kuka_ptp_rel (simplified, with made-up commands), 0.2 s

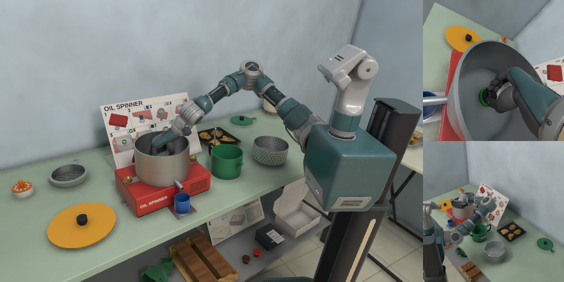R joints -52 129 45 106 77 -46 60, 590 -209 907, 0 4 -100, 100 1 0, 16, tips 15 30 124, 24 60 125, 6 63 125, -10 43 56, -22 42 51. Torso joints 566. Base. Camera 517 715 1488, -10 -88 -46, -99 8 6

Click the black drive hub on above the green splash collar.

PTP_REL {A1 0.87, A2 -0.07, A3 0.18, A4 0.00, A5 1.08, A6 -0.62, A7 -0.80}
GRIP(1.8)
